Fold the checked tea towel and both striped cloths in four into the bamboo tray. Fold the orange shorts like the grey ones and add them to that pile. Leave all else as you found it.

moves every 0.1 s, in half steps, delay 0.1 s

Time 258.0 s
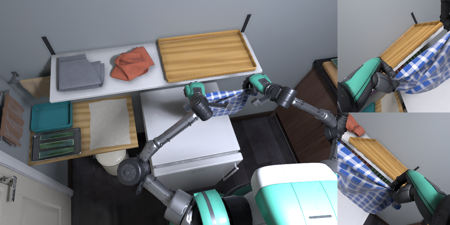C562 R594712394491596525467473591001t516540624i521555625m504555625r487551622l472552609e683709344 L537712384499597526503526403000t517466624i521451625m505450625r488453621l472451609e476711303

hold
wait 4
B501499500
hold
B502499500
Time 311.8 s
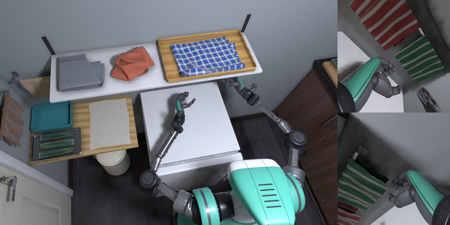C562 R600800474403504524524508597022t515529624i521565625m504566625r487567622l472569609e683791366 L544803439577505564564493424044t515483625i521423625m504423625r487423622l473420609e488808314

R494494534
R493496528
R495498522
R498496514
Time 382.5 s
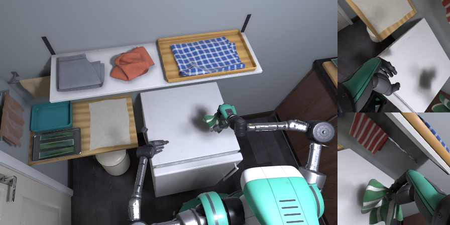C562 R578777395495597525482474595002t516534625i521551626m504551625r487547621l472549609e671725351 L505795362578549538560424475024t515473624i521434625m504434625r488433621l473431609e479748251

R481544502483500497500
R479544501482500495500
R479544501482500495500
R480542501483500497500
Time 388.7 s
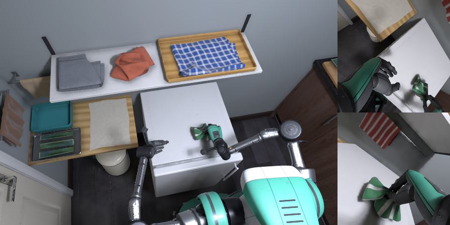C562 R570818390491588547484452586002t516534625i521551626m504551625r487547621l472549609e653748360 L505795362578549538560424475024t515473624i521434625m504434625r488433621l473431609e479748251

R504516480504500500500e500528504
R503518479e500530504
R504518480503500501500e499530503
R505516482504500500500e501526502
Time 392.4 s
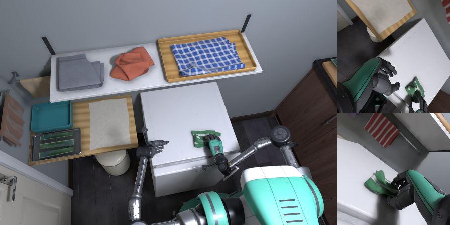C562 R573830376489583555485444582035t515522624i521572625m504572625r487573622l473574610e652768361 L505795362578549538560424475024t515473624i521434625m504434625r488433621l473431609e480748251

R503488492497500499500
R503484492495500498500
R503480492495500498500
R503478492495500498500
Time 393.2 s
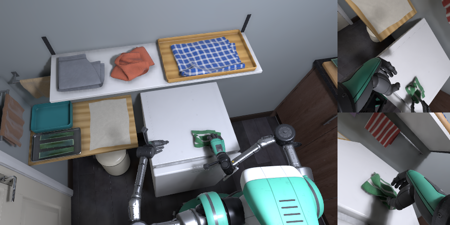C562 R574823373492587548483452586035t515522624i521572625m504572625r487573622l473574610e656765362 L505795362578549538560424475024t515473624i521434625m504434625r488433621l473431609e480748251

R519466511484500499500
R524464513483500497500
R527464514483500497500
R528466516483500497500
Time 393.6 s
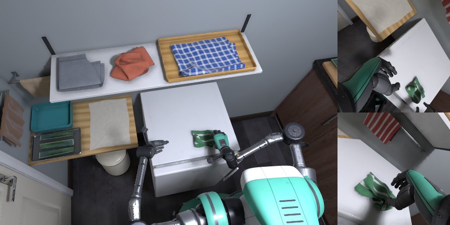C562 R578816375493593537483462591035t515522624i521572625m504572625r487573622l473574610e663760362 L505795362578549538560424475024t515473624i521434625m504434625r488433621l473431609e479748251

R526470516485500496500
R526472516485500496500
R524474517485500496500e536480492
R525476519485500496500e533480491
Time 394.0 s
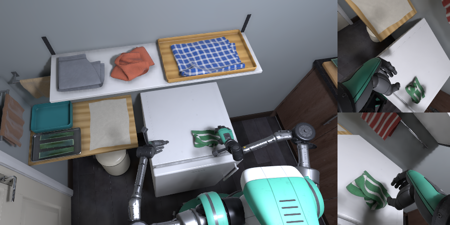C562 R584810378495596526482474595035t515522624i521572625m504572625r487573622l473574610e673757360 L505795362578549538560424475024t515473624i521434625m504434625r488433621l473431609e479748251

R525478519488500497500
R523482516488500499500
R519484515490500498500
R515488513493500499500
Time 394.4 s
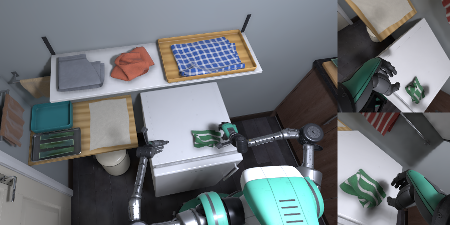C562 R588806382497599517481483597035t515522624i521572625m504572625r487573622l473574610e679754358 L505795362578549538560424475024t515473624i521434625m504434625r488433621l473431609e479748251

R509492509495500498500
hold
hold
R502500499
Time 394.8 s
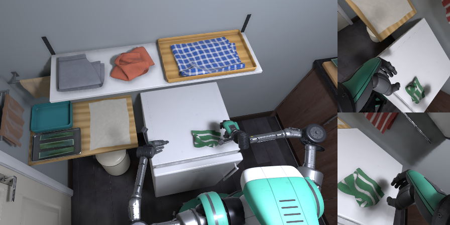C562 R590804383498599514481486597035t515522624i521572625m504572625r487573622l473574610e682753357 L505795362578549538560424475024t515473624i521434625m504434625r488433621l473431609e480748251

hold
Lt500503500i500497500m500497500r500497500l500497500
R503500501 L504498505502502504500t500505500i500495500m500495500r500495500l500495500
R506500504499500503500 L511498508502506508500
R512500507 L517500512503510512500
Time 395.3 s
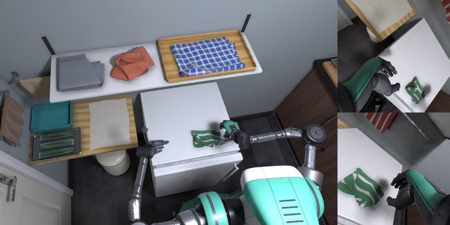C562 R590804383498599514481486597035t515522624i521572625m504572625r487573622l473574610e682753357 L505795362578550538561425475029t515475624i521431625m504431625r488430621l473429609e479748252

R518500509500502504500 L521500516505514515500
R523500511501502506500 L528500522507518519500
R524500513499502507500 L533500526508520521500
R525498515499502507500 L535502527507522523500
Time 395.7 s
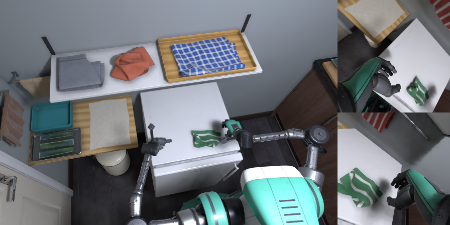C562 R594805385495599514483486597035t515522624i521572625m504572625r487573622l473574610e687754356 L509795365576557532565432466034t515478624i521429625m504429625r488428621l473426609e478754256

R527500514499502507500 L533504526508522525500
R526500512499502507500 L533504526510522524500
R524500513499502507500e530500483 L534504524509522522500
R521500512499502507500 L534506524507522523500
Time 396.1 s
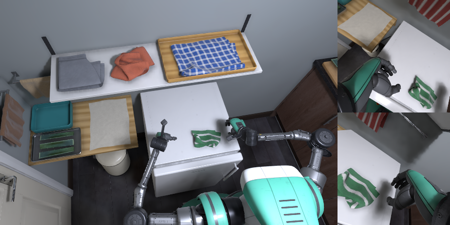C562 R599805388490599513485486598035t515522624i521572625m504572625r487573622l473574610e694756352 L516796371569568524569446452034t515478624i521429625m504429625r488428621l473426609e477769266

R521500512499502507500 L532506525508522525500
R521500512499502507500 L534508524510522524500
R520498510499500507500 L534508524510522524500
R520500508499500507500 L533508522507522523500
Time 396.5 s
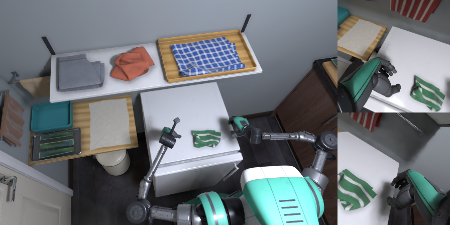C562 R603805391485598512487486598035t515522624i521572625m504572625r487573622l473574610e699757349 L522798375560578517568462438034t515478624i521429625m504429625r488428621l473426609e479778276

R517500507499502507500 L530510521507522523500
R515500508499502507500 L530510521509522522500
R513498509499502507500 L530510521510522524500
R511500508498502505500 L531512518510522524500
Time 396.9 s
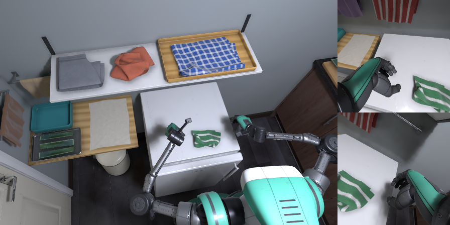C562 R607805392480597512488486598035t515522624i521572625m504572625r487573622l473574610e704758346 L528801380548587513562477425034t515478624i521429625m504429625r488428621l473426609e481783284

R510500506498502505500 L531512518507522523500
R507500505500502504500 L529512519507522523500
R504500505500502504500 L529512519510522524500
R504500503500502504500 L528514517510522524500
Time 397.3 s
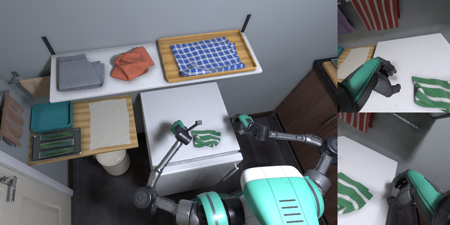C562 R609805394476596511490486599035t515522624i521572625m504572625r487573622l473574610e706759344 L534803384534593511552491415034t515478624i521429625m504429625r488428621l473426609e484786291

R504500503499502503500 L530514517509520522500
R502500504 L528514517505520520500
R502500504 L528516516503518516500
R502500504500502500500 L528518517501516511500
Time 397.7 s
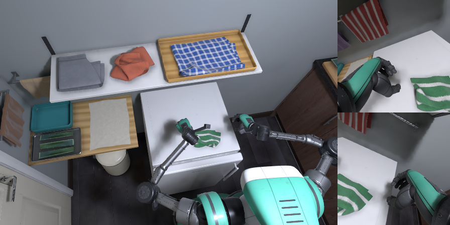C562 R609805395474596511492487599035t515522624i521572625m504572625r487573622l473574610e707759343 L540807388520597512539504408034t515478624i521429625m504429625r488428621l473426609e487788296

R504502503498502501500 L529520519501514506500
L529520519501512506500
R502502504 L528524517499512507500
R502502504501502502500 L528524517499512507500
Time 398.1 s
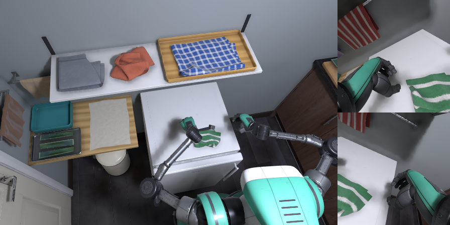C562 R610805395474596510492487599035t515522624i521572625m504572625r487573622l473574610e707759343 L545811392514598511528506404034t515478624i521429625m504429625r488428621l473426609e491790301

R502504504 L527526518499512507500
R503504501498502501500 L523526516498514505500
R503504501 L520528513498514505500
R501502502498502501500 L516526510499512507500
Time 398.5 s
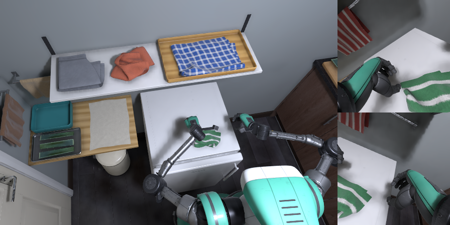C562 R610806396473596510494487599035t515522624i521572625m504572625r487573622l473574610e707760343 L551817395511599508519506402034t515478624i521429625m504429625r488428621l473426609e495792306

R501504502 L512526506499512507500
R501504502 L506524504
R501504502500502500500 L503526501500504500500
R501504502 L502526499500502500500
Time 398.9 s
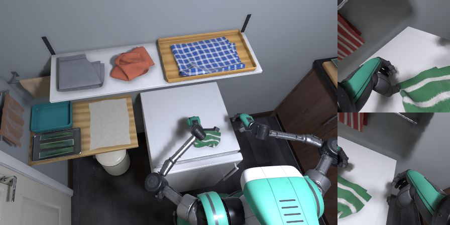C562 R610807397473596510495488599035t515522624i521572625m504572625r487573622l473574610e707760343 L553822397507600506511506401034t515478624i521429625m504429625r488428621l473426609e497794307

R501504502498502501500 L499526498
R501504502 L500524496e497502493
R500504500 L500522496
R500506500501502502500 L500518496
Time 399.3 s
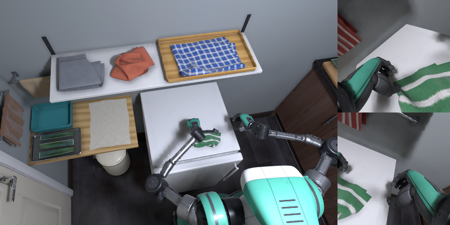C562 R610808397473596509496489599035t515522624i521572625m504572625r487573622l473574610e707761343 L553828397507600506510505401034t515478624i521429625m504429625r488428621l473426609e497795305

R500506500 L501516493
R502504499 L503512492
R502502499 L503508492
R500502500498500501500 L501506493
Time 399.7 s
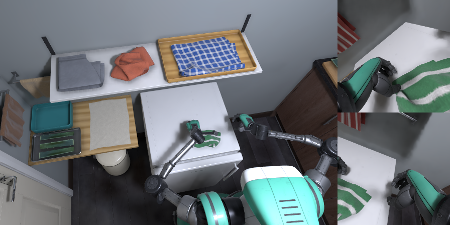C562 R610809397472596510497489599035t515522624i521572625m504572625r487573622l473574610e707761343 L554831395507600506510506401034t515478624i521429625m504429625r488428621l473426609e496796304

R500502500 L502504495
hold
hold
hold
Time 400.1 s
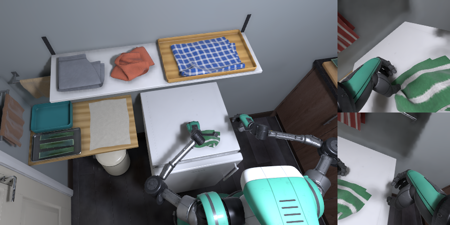C562 R610810397472596509497490599035t515522624i521572625m504572625r487573622l473574610e707761343 L554832394507600506510506401034t515478624i521429625m504429625r488428621l473426609e496796303

L500500500
L500502500
L500506500
L500508500
L500506500
L502506499t500500501
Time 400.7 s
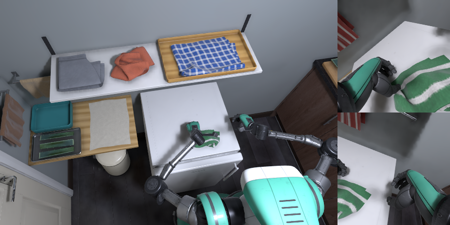C562 R610810397472596509497490599035t515522624i521572625m504572625r487573622l473574610e707761343 L554833394507600506510506401034t515478624i521429625m504429625r488428621l473426609e496797303

L500508500
L500508500
hold
hold
Lt501493500i500504501m500505500r500504500l500504500
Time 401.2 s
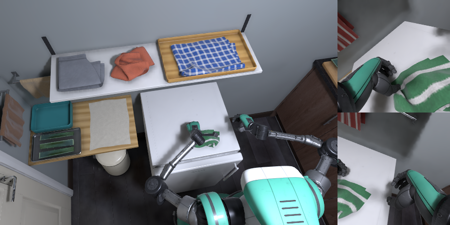C562 R611810397472596509497489599035t515522624i521572625m504572625r487573622l473574610e707761343 L554833394507600506510506401034t515478625i521429625m504429625r488428621l473426609e496797303

hold
Li500505500m500505500r500504500l500504500
L500506500t500494500i500507500m500505500r500504500l500505500
Lt500495500i500507500m500505500r500504500l500505500
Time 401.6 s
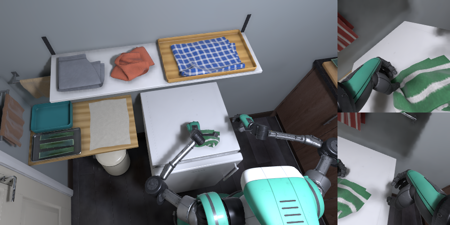C562 R611810397472596509497489599035t515522624i521572625m504572625r487573622l473574610e707761343 L554833394507600506510505401021t515471625i521435626m504435625r488433621l473431609e496797303

Lt500494500i500506500m500505500r500504500l500505500
Lt500494500i500507500m500506500r500504500l500505500
Lt500494500i500507500m500506500r500504500l500505500
Lt500494500i500507500m500506500r500504500l500505500
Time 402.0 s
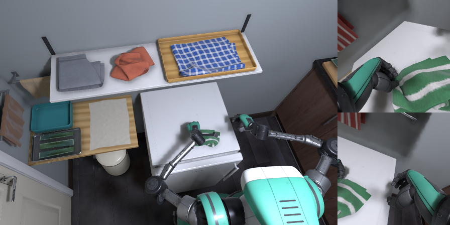C562 R610810397472596509497490599035t515522624i521572625m504572625r487573622l473574610e707761343 L554833394507600506510506401009t515465625i521442626m504441626r488437621l473437609e496797303

L498508501t500494499i500508499m500506499r500504500l500505500
Lt500493499i500508498m500506499r500504500l500505500
Lt500496499m500507499r500504500l500505500
L499508498i499503499r500505500l500506500
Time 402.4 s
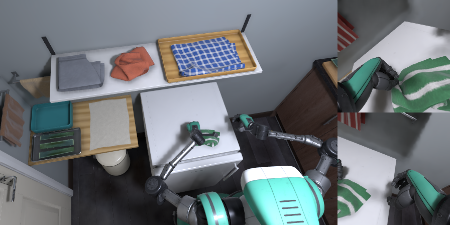C562 R611810397472595509497489599035t515522624i521572625m504572625r487573622l473574610e707761343 L554833395507600507510506401001t515463626i522448626m504445626r488442621l472444609e496797303

Lr500505500l500506500
Lt500490497i499504498m501502498r500509500l500505500
Lt501486496i499507498m501503498
L499508498t501484495
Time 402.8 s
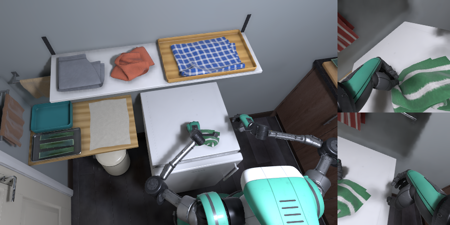C562 R611810397472596509497490599035t515522624i521572625m504572625r487573622l473574610e707761343 L554833395507600507510506401001t515463625i521448626m504447626r488450622l472450610e496797303

Li499508497m500504498
hold
hold
hold
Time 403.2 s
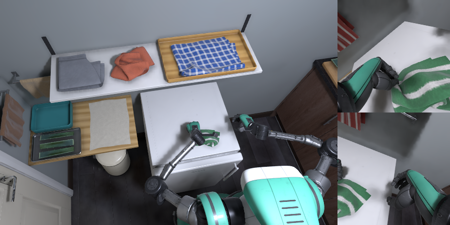C562 R611810397472596509497489599035t515522624i521572625m504572625r487573622l473574610e707761343 L554833394507600507510506401000t515462625i521447626m504447626r488453622l472451609e496797303

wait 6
L500510500
hold
L499508498
hold
hold
hold
hold
L500500500
L498498501
L498494501
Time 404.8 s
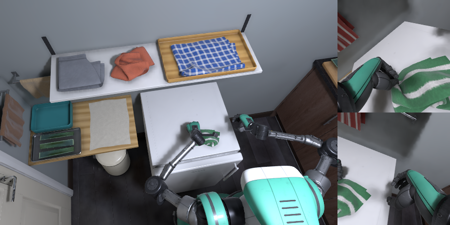C562 R610810397472596509497489599035t515522624i521572625m504572625r487573622l473574610e707761343 L554833394507600507510506401000t515462625i521447626m504447626r488453621l472451609e496797303

L498486501
L501476502
L501472502
L499470503501502497500
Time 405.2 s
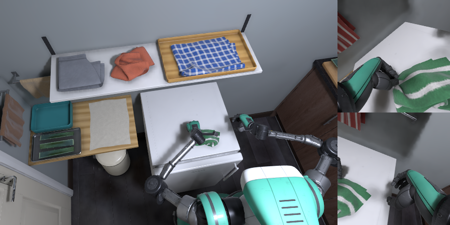C562 R610810397472596509497490599035t515522624i521572625m504572625r487573622l473574610e707761343 L554831395507600506510506401000t515462625i521447626m504448625r488453621l472451609e496796304

L497472504503504496500
L500474504504506494500
L500474504505506491500
L503474505506506488500
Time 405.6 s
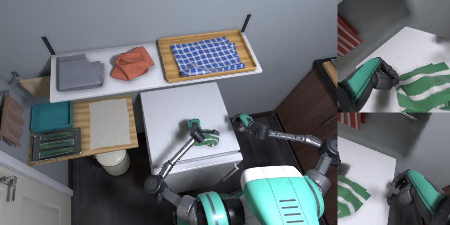C562 R610810397472596509497490599035t515522624i521572625m504572625r487573622l473574610e707761343 L554825396510599508507507401000t515461625i521447626m504448625r488453621l472451609e495795304

L503476507506508490500
L506478508506508490500
L506478508505508491500
L505480506505506491500
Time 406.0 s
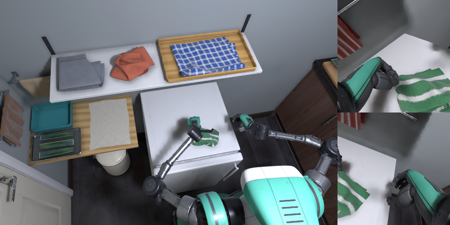C562 R610810397472596509497490599035t515522624i521572625m504572625r487573622l473574610e707761343 L555820397517598511503511401000t515461625i521447626m504448625r488453621l472451609e494794303

L505484506503504492500
L504490505502504495500
L504492505503504496500
hold
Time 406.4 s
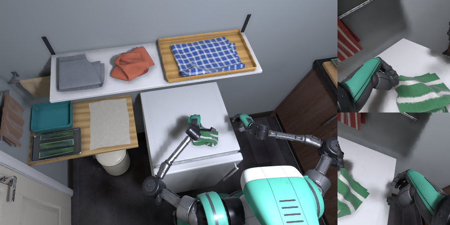C562 R610810397472596509497490599035t515522624i521572625m504572625r487573622l473574610e707761343 L556816399523597512500513401000t515461625i521447626m504448625r488453621l472451609e494793303

L500498500
hold
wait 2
R496502502499502498500m500501500l500501500 L500500500499502498500
R492506502
